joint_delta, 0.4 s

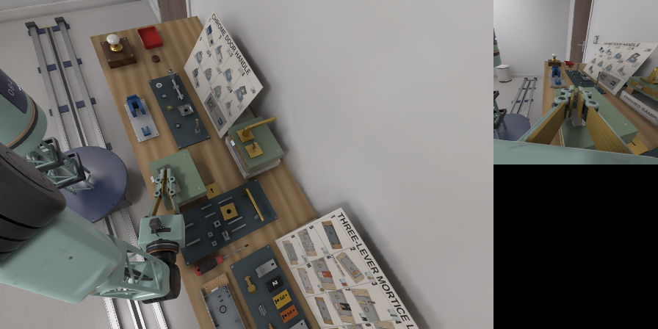R joints 67 81 86 42 87 10, 457 -430 94, 34 91 -23, 94 -35 -1, 7. Torso joints 337. Base. Camera 471 -761 891, 30 29 -91, 87 -46 14

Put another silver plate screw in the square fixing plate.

R501499503500498498493 B500500500
